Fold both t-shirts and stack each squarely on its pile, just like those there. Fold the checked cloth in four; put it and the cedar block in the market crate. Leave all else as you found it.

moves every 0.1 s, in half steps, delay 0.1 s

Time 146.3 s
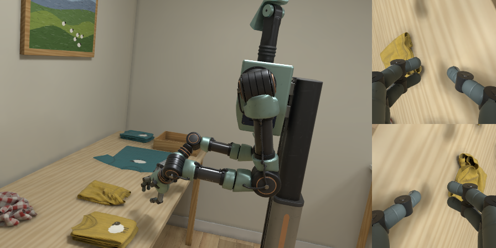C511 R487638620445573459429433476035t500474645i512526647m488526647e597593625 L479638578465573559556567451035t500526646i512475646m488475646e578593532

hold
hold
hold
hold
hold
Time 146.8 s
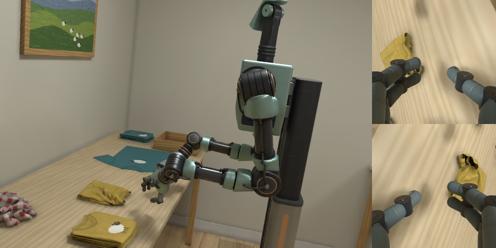C511 R488637620445573459430433476035t500474645i512526647m488526647e597593625 L479638578464573559556567451035t500526646i512475646m488475646e579593532

hold
R494504499500502497500i500499500m500499500 L497504500500498497500
R484512500498502491500 L488512502501496492500t500499500
R468524502494504487500 L474522503500494484500i500501500m500501500
R457532504493506482500 L464528506501492479500i500501500m500501500
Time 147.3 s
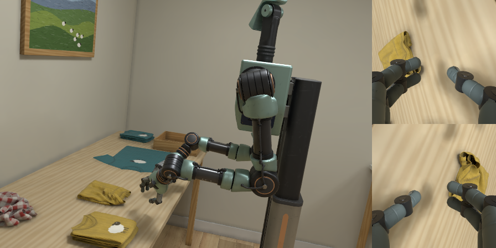C511 R486639620447574459427436477034t500474645i512525647m488525647e592594627 L478639578466574558560565452034t500526646i512475646m488475646e574594532

R450534505494508479500t500501500 L458530511500488474500t500496499i500503500m500503500
R448530503494508477500 L459528513501488473500t500499500i500501500m500501500
R447522502494508477500i500499500m500499500 L459520513501488473500t500497500i500502500m500502500
R449512500494510477500 L460510512501488473500t500500501i500501500m500501500
R450504499494510477500t500501500 L461502516500486472500
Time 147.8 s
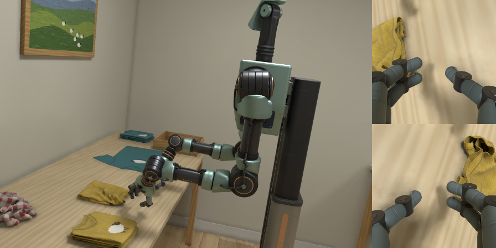C511 R472648621460581457414450487033t500475645i512524647m488524647e572595631 L467647581479580556577549460029t500523645i512477646m488477646e555596534

R451498496495510478500 L463498517499486473500t500501500
R449494495497510477500 L462496523499486473500
R451492494497510477500i500499500 L463496525500488474500
R454490491495510478500m500499500 L466494525498488476500
R458488490496510480500 L471492524498488478500t500499500
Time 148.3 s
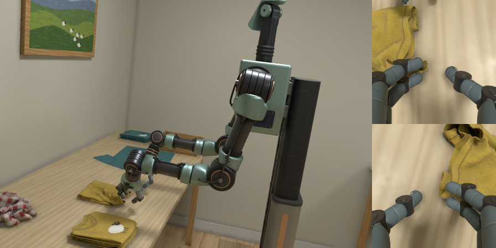C511 R460648620472586457406467496031t500475645i512524647m488524647e556592633 L458647586491584554590530468029t500524646i512478646m488477646e541594537

R470488491497508484500 L478490520499490483500
R479490494498506491500 L486492514500494487500
R492494496499502496500
hold
hold
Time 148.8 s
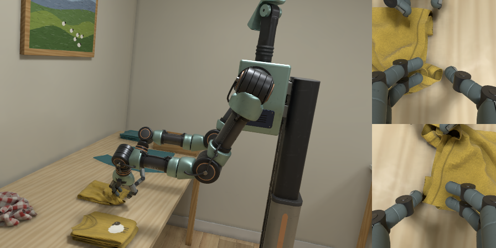C511 R453646618480587456402479502030t500476645i512523647m488523646e544588635 L452646591499585553595517475029t500523646i512478646m488478646e530590541

hold
R503498500
hold
L499500498
hold
hold
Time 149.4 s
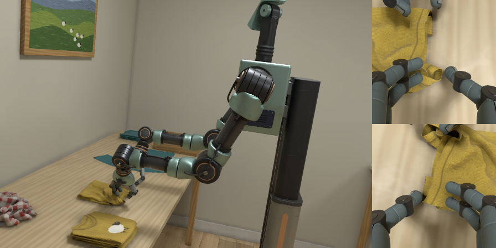C511 R453646618480587456402479502030t500476645i512523647m488523646e544588635 L452646590499585553595517475029t500523646i512478646m488478646e530590541

hold
R502506499 L503506500
R503516497 L503516500
R503522497 L502522499500498500500
R503526497500502500500 L502524499
R502522499 L503524497
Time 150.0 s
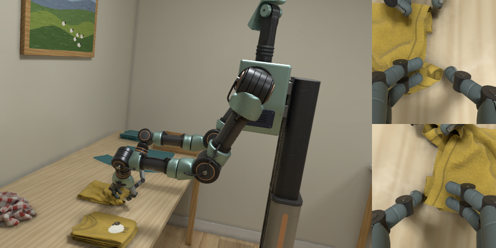C511 R453649618480587456402479502030t500476645i512523647m488523646e544588635 L452650590499585553595517475029t500523646i512478646m488478646e530590540

R503518497 L503520497
R502510499 L502510499
hold
R503498500
hold
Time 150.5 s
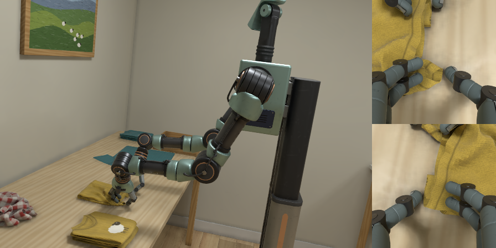C511 R453653618480587456402479503030t500476645i512523647m488523646e543587635 L452653590499585553595517475028t500523646i512478646m488478646e529590540

hold
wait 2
R500500497 L501500502m500501501
R500502497m500501500 L503502503
R500504497 L503504503
R500504497 L503504503
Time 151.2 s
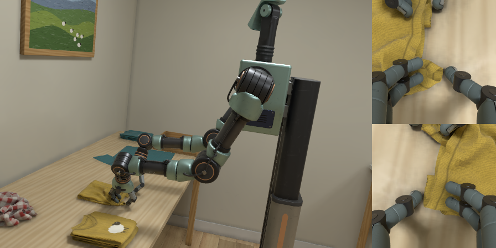C511 R453653618480587456402479503030t500476645i512523647m488523646e543587635 L452654591498585553595517476028t500523646i512478646m488478647e529590540

hold
R500504497
Rm500500501 L503504500
Lm500499500
L503506500
R502504499t500499501
L501504502
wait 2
Rt500499501
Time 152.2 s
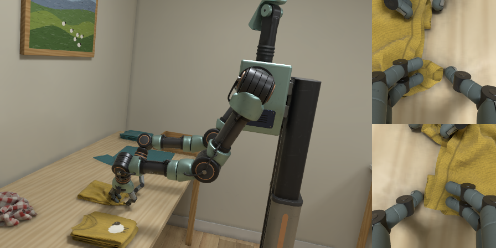C511 R453653617480588456402479503030t500476645i512523647m488523647e543587635 L452654591498585553595517476028t500523646i512478646m488478646e529590540

Rt500500501m500499500 Lt500498500i500502500m500501501
R499504498t500503499i500497499m500496499 L501504502500500500500t500496499m500502500
Rt500507498i500494499m500493498 L500504500t500497500i500502500
R497502500t500513496i500490498m500489497 L500504500500500500500t500497499i500502500m500502500
R497500500t500513496i500489497m500489497 L498504501501498502500t500492497i500506498m500506499
R497500500t500518492i500485494m500484494 Lt500499500i500501500m500499501
R497500500t500514494i500488495m500486495 L500504500t500493498i500505498m500504499
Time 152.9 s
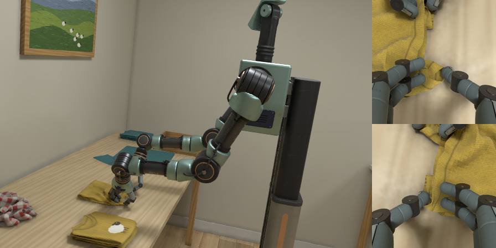C511 R452654617480587456402479503009t500488642i512514645m488515645e542587635 L451654591496585553595519476019t500517644i512481646m488482645e529590540

R497502500t500507498i500493499m500491498 Lt500486494i500511496m500511497
R496502498t500503500i500496500m500495500 L500504500500500500500t500478489i500518493m500517494
R496502498 L500504500t500482491m500516494
R496502498t500504499i500496499m500495499 L498504501t500490496i500510497m500512496
R497502500 L497502500
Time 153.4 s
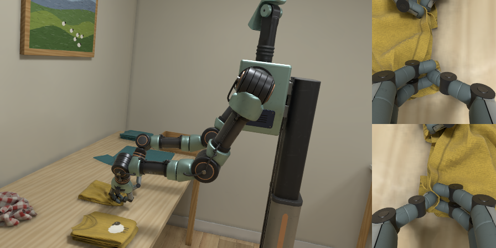C511 R451654617480587456402479503000t500495640i512507643m488506643e540586635 L450654592496584554595520477000t500499637i512496641m488493642e528589541

R494502499t500507498i500494498m500494498 L496504501t500493497i500507498m500510497
R494502499t500510496i500492497m500492497 L496504501t500493497
R494502499t500513494i500489496m500489496 L496504501i500507497m500509497
R494504499t500515492i500487494m500487494 L496504501t500491496i500508497m500510497
Rm500486494 L496504501t500490495i500509496
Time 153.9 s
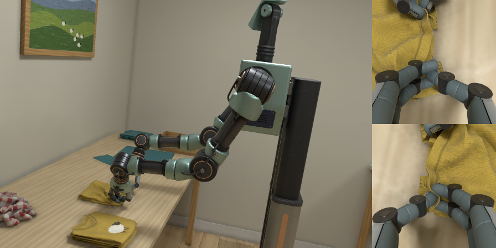C511 R449654617480587456402479503000t500496641i512505644m488506643e538585636 L449654592496584554595520477000t500499638i512498642m488496642e527589541

R497502500t500516491i500488494m500486494 L497504500m500510496
Ri500488494 Lt500489495i500510496m500511496
Lt500489494
R500504500
Ri500488494 Lt500488493i500511495m500512495
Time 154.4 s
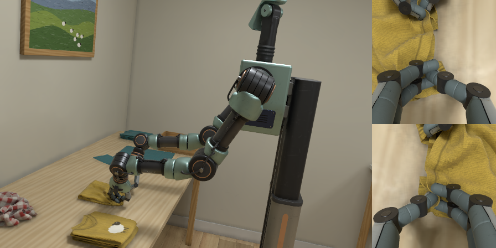C511 R449654617480587456402479503000t500496641i512504643m488505643e538585636 L449654592496584554595520477000t500498639i512498643m488497643e526588541

Rm500486494
hold
Lt500487493i500511494
hold
R500502500499500498500 L502502499t500487492
R500500500 L502500499t500487492
R500494500 L502496499t500493496i500507497m500508497
R500490500 L503490497t500506502i500497501m500499501
R500484500i500488494m500485493 L505484496t500514505i500490503m500493503
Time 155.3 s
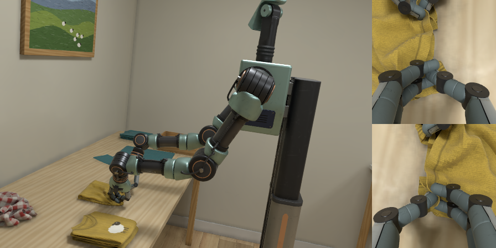C511 R448653617480587456402479503000t500496641i512504643m488505644e538585636 L448653592496584553595519477000t500498640i512498644m488496644e527589541

R500478500 L505482496t500514505m500492502
R498476501501498502500 L505480496t500514505i500489503m500490502
R498478501 L505480496498502501500i500494501m500494501
R496478501500498503500i500488494 L503480495498504501500t500506500i500494500m500494500
R494476502501498504500t500516491 L504480492498506501500t500504500i500496500m500497500
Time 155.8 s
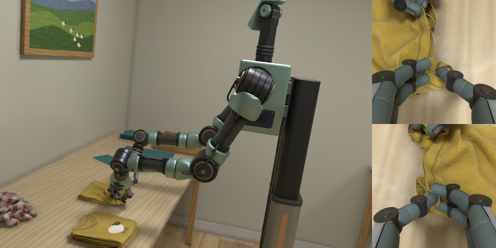C511 R448649618480587456402479502000t500496641i512504644m488505644e538585636 L449649591496585553595520476011t500514646i512487647m488486647e528589541

R493476503501496504500 L505482491496506501500t500506500i500494500m500495500
R491474502501494504500 L505482491496506501500
R490474503501496504500i500487494 L505482491497506503500t500505500i500495500m500495500
R487472503501496504500 L506480488497508503500i500496500
R488476502503496503500t500517490 L507482487497508503500t500504500i500496500m500496500
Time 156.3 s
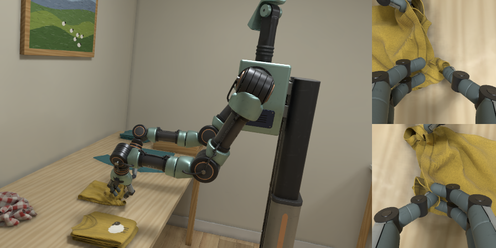C511 R445643618478587456403475499000t500496642i512503644m488505644e537584636 L450644589497586551593520470025t500522645i512480647m488479647e529590540

R488478502503496503500m500484493 L506484488497506503500t500504500i500496500m500496500
R493482501 L505490491
R496486501500498503500i500487493 L502492496
R498492501 L503494497499502498500
hold
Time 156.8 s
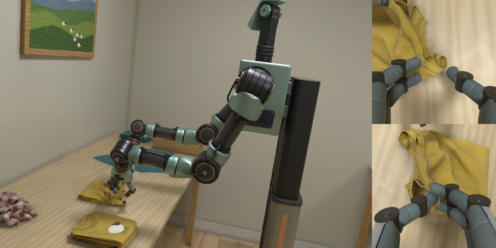C511 R442638619477587456404473496000t500496642i512503644m488505645e535583636 L451642586498587549592521467034t500526645i512475647m488475647e529590540

hold
hold
hold
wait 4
L503504503501498502500
L502510506503496500500t500501500i500499500m500499500
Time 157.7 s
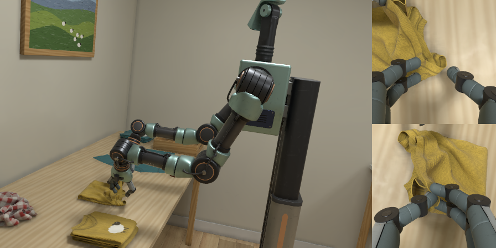C511 R442638619477587456404473496000t500496642i512503644m488505645e535583636 L451642586499587549592520466034t500526645i512475647m488475647e529590540

L503518507503494500500
L503522507504494499500
L505526509504494499500
L503526507504492499500t500501500i500499500m500499500
L503526510504492499500
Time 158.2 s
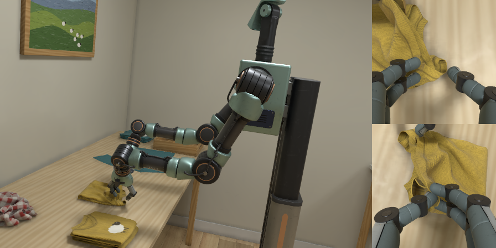C511 R442638619477587456404473496000t500496642i512503644m488505645e535583636 L451647588497586551593521471036t500527645i512474647m488474647e530590540

L505524509504492499500
L505518509503494500500
L503514507503496500500
hold
R503498500 L502502499
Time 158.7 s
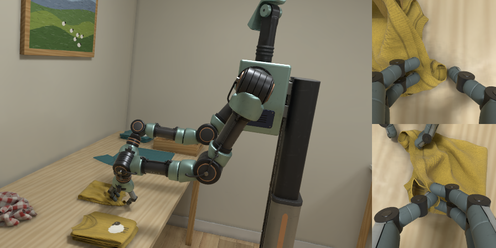C511 R442638619477587456404473496000t500496642i512503644m488505645e535583636 L452653591495584554595521477037t500528646i512473647m488473647e531590540

hold
hold
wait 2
L501500502
L503502503
L503502503
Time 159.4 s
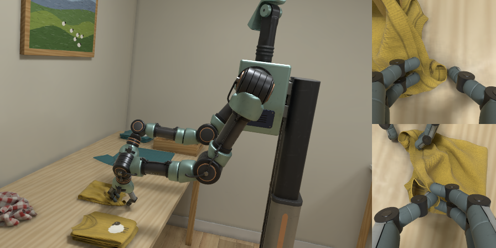C511 R442638619477587456404473496000t500496642i512503644m488505645e535583636 L451653591495584554595521477037t500528646i512473647m488473647e531590540

L503502503
L503504503
L501504502
hold
hold
L501504502
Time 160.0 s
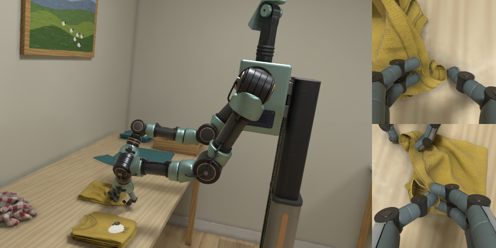C511 R442638619477587456404473496000t500496642i512503644m488505645e535583636 L451654591495584554595520477037t500527645i512473647m488473647e530590540

Lt500501501
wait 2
Lt500502501
Lt500498500i500502500m500502500
L500504503500498503500t500495499i500504499m500504499
L497504503501498504500t500489497i500508498m500508498
L497502503501498504500t500483494i500513496m500513496
L498502501501498504500t500483494i500514496m500515496
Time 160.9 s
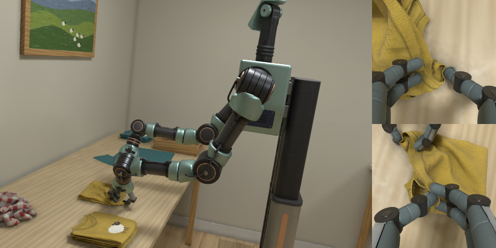C511 R442638619477587456404473496000t500496642i512503644m488505645e535583636 L451654592493584554595522478024t500520644i512479645m488478645e531590540

L500500500501496504500t500488496i500511497m500513497
L500502500502496506500t500492498i500508498m500510498
L500502503502496506500t500497500i500504500m500506499
L498502501503496507500t500498501m500505500
L498502501503494507500t500499501i500502501m500503500
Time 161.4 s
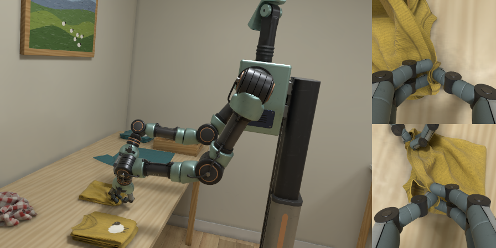C511 R442638619477587456404473496000t500496642i512503644m488505645e535583636 L450654592487582556594528481001t500508641i512490643m488489643e533591540

L498502501503494507500t500496500i500504500m500505500
L498504504503494507500t500496499
L497502503502496506500t500493497i500507498m500507498
L496502501501498504500t500493497m500507498
L496502501t500488494i500510496m500511496
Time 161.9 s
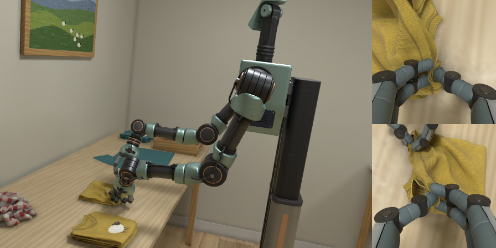C511 R442638619477587456404473496000t500496642i512503644m488505645e535583636 L449654593480580557593533486000t500508642i512492644m488491644e536592540

L496502501t500487494i500511495m500511496
L496502501t500483492i500513494m500514495
L493502501t500483491i500514493m500514494
Lt500483490i500515493m500515494
Lt500482490
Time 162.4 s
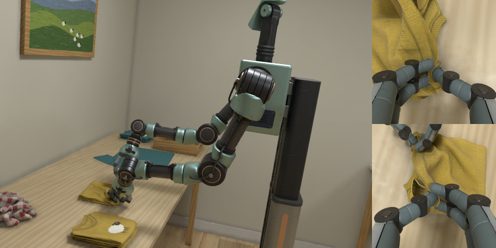C511 R442638619477587456404473496000t500496642i512503644m488505645e535583636 L447654593479580557593534486000t500506642i512492644m488492644e534592540

hold
L500504500
Lm500515493
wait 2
L500498500
R500496500500502500500 L499490498500504500500
R500494500500504503500 L497476500498506501500
R500492500 L493464498497508503500
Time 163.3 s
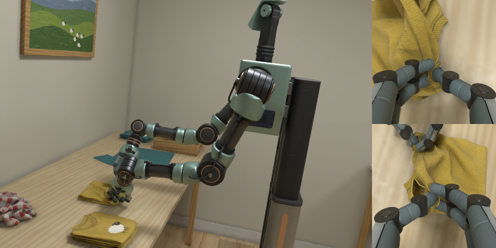C511 R442638619477587456404473497000t500496642i512503644m488505645e535583636 L446653593480580557593534484000t500506642i512492644m488492644e534591540

R498490501500504503500 L492456499497512503500t500487493i500511495m500511495
R495486504498506504500 L486452499497514503500t500493497i500507498m500507498
R494486502499506506500 L482452500497512505500t500495498i500505498m500505498
R493484503499506506500 L482454500497510505500m500505498
R491484502501506507500 L481458502497506505500i500506498
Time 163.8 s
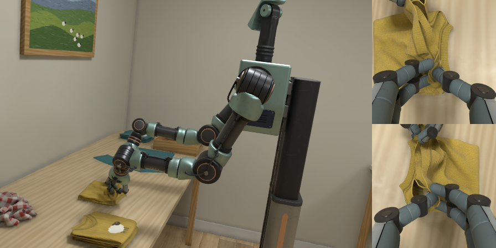C511 R440635620472586457405469501000t500496642i512503644m488505645e537584636 L443642593483581556589537474000t500507643i512492645m488492645e530590541

R490482503501506507500 L477460503497502505500t500494497m500506498
R487482503503508507500 L475462505497498505500
R484480505503508507500 L471462503495496507500
R481480505505508509500 L470466504495494507500
R478476505505508509500 L467466507496492508500
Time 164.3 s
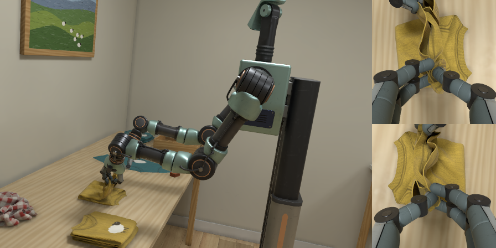C511 R436631621464584460407463506000t500496642i512503644m488505645e537584634 L436633593479582553588540473000t500507643i512492645m488493645e525587544

R474474503505508509500 L462468507496490508500
R473472504506508511500 L459470507495490509500
R475476505505506509500 L462474507496490508500
R478478505503506507500m500484492 L469480507497492505500
R483482504502504506500 L475484505497494505500
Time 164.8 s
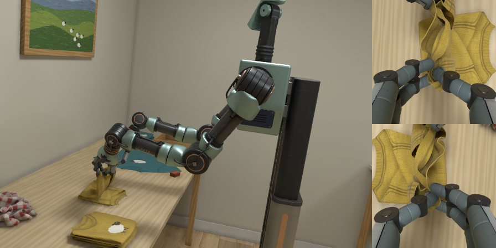C511 R430626622455583466411456510000t500496642i512503644m488505645e535583633 L426626595470582549587545478000t500507643i512492645m488493645e521584547

R488488502503502503500 L484490503
R496492501501502502500 L493494501500498503500
R500496500
hold
hold
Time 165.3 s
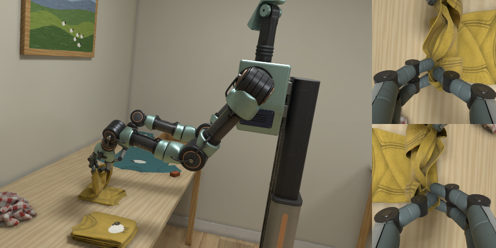C511 R427623623452582469412454512000t500496642i512503644m488505645e534582633 L422624596466582546586547480000t500507643i512492645m488493645e519583548

hold
hold
B507500500
B518500500
Rt500518490 L498500501 B532500500
L491504502 B542499500
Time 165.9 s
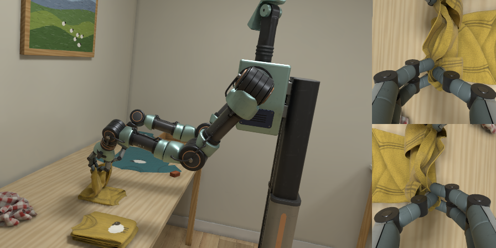C511 R425622623452582469412453512000t500496642i512503644m488505645e531582633 L420623596466582547586547480000t500507643i512492645m488493645e515583548

B552499500
B556499500
Rt500518489i500486493 B555500500
B550500500
Rm500483492 B543500500
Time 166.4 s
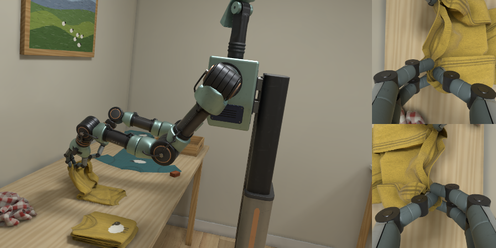C511 R395624630453582469412454512000t500497642i512503644m488505645e501582639 L391625603467582546586546480000t500507643i512492645m488493645e485583555

B532499500
B520499500
Lt500493497
hold
hold
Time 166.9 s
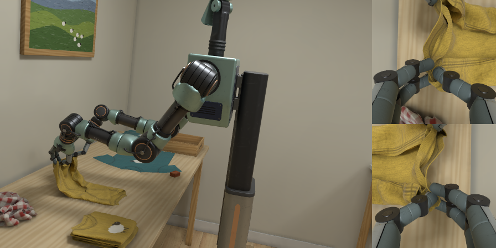C511 R384624632453582469412454512000t500497642i512503644m488505645e492582641 L379624605467582546586546480000t500507643i512492645m488493645e477583557

hold
hold
hold
Li500507497
hold
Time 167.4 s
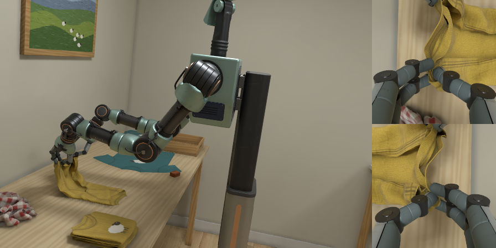C511 R384624632453582469412454512000t500497642i512503644m488505645e492582642 L380624605466582546586547480000t500507643i512492645m488493645e476583557

hold
hold
hold
R497504503 L497504500
R493510503501502502500 L492508499
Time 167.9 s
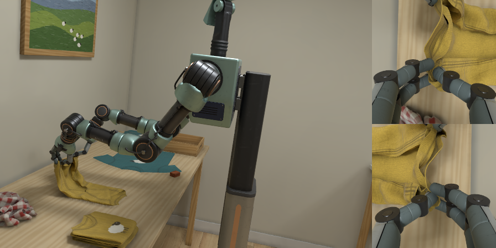C511 R385623632452582469412454512000t500497642i512503644m488505645e492582641 L380624605466582547586547480000t500507643i512492645m488492645e476583557

R490516503 L486516499498500501500
R485520504501502502500 L483520498498500504500
R485524507503502503500 L483524498
R485526507503504503500 L482522500500498503500
R484526505503504503500 L479524499500498503500
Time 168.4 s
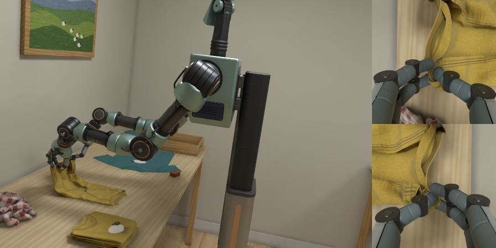C511 R381628633451582470413452512000t500497642i512503644m488505645e489580643 L376629605465582546586548480000t500507643i512492645m488492645e473581556

R482524507 L480524498498498504500
R484526505503502503500 L480524498
R484522505503504503500 L483522498
R490518503 L485516497500500503500
R493512503501502502500 L490512498
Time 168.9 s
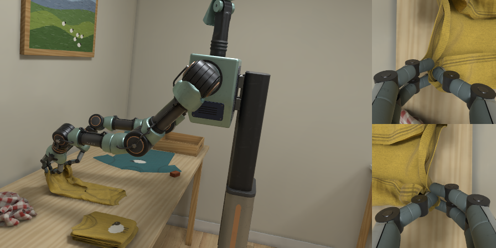C511 R376636635448582474414450514000t500497642i512503644m488505645e485577645 L370636605463582545585549480000t500507643i512492645m488492645e467577555

L497504500498500501500
hold
R503496500
hold
hold
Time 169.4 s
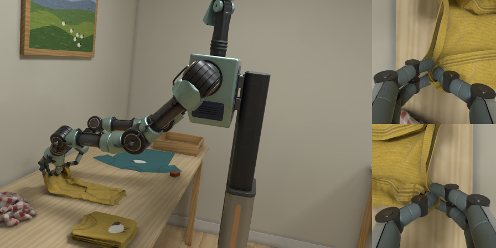C511 R375637635448581474415450514000t500497642i512503644m488505645e484576645 L369637604462582544584550480000t500507643i512492645m488492645e466576555

hold
hold
L503496500
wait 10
B494500500
B483500500
B468500500
B456500500
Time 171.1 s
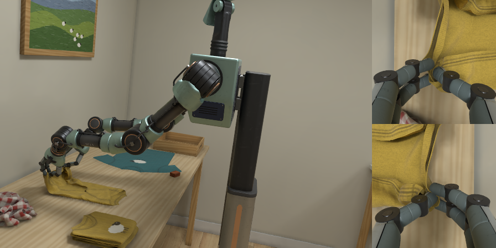C511 R376638635448582474414450514000t500497642i512503644m488505645e487576645 L370638604463582544585549480000t500507643i512492645m488492645e469576555

B445500500
B439501500
B434501500
B435501499
B438500499
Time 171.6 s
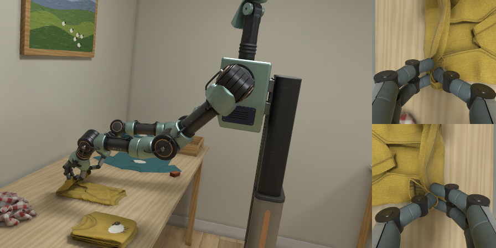C511 R409637628448581474415450514000t500497642i512503644m488505645e521576638 L402637598462581544584550480000t500507643i512492645m488492645e503576548

B443500500
B452500500
B464500500
B476500500
B490500500
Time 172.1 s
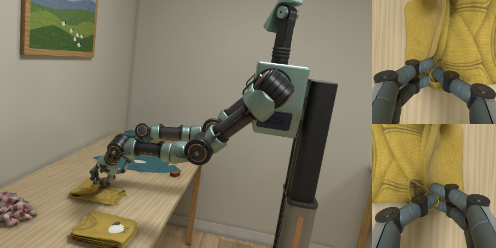C511 R434637624448581474415450514000t500497642i512503644m488505645e543576634 L428637593462581544584550480000t500507643i512492645m488492645e524576543

hold
hold
hold
hold
hold
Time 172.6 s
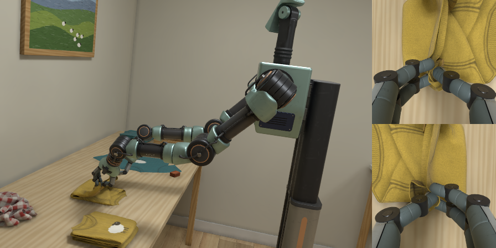C511 R434638624448581474415450514000t500497642i512503644m488505645e544576634 L427638593463582544584550480000t500507643i512492645m488492645e525576543

hold
hold
hold
hold
hold
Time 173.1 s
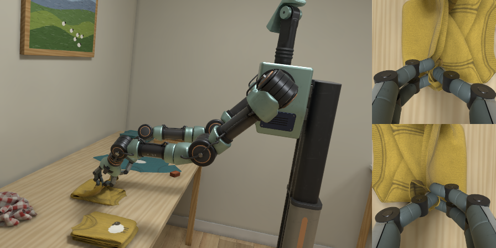C511 R434637623448581474415450514000t500497642i512503644m488505645e544576634 L428637593463582544584550480000t500507643i512492645m488492645e525576543

hold
hold
R509502498 L507502499501500502500
R513508497500500503500 L513508497
R521514494498498504500 L520514496503502503500
